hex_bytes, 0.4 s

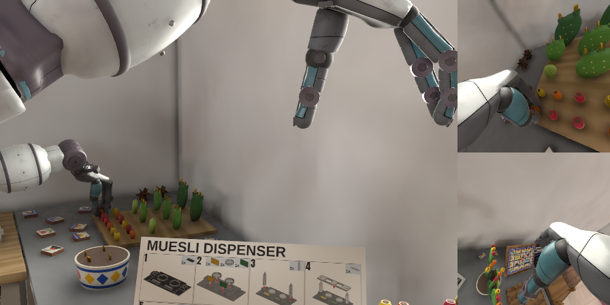R 153 69 550, 10 99 -3, 95 -10 -28, 119, tips 21 -14 152, 30 130 154, 6 130 155. L -454 587 1754, -1 100 0, -40 0 -92, 9, tips 21 -41 154, 34 -71 156, 9 -70 155. Camera 629, 0 21 98, 100 -1 0

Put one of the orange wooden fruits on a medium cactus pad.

7FF80080080080080000080080080080080080080080080085678766B80380188EFFF80680D7FF80080080080180E7F7
